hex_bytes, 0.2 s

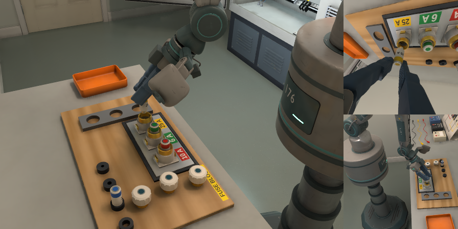R -76 447 663, -61 79 0, 0 0 -100, 20. Camera 566, 0 60 80, 100 0 0

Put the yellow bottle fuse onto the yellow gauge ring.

83A7FC8497FB803828D32
